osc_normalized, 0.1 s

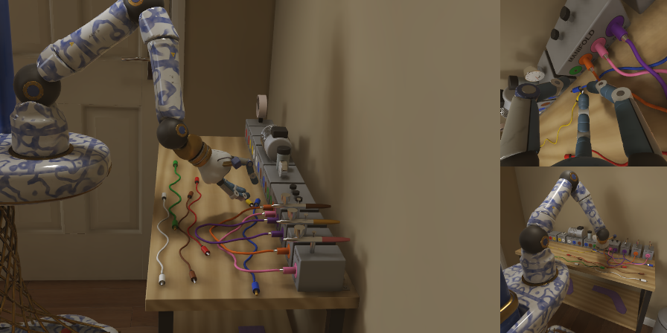R 581 -125 76, 73 21 -65, -63 -16 -76, 24, tips 0 -32 146, 12 7 147, -12 7 146. Base. Camera 405 -1501 660, 13 93 -35, 99 -11 6

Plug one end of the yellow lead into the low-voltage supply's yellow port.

[-0.019, 0.133, -0.002, -0.011, -0.004, 0.111, 0.67, 0.000, 0.000, 0.000, 0.000, 0.000, 0.000, 0.000, 0.000, 0.000, 0.000, 0.000, 0.000]
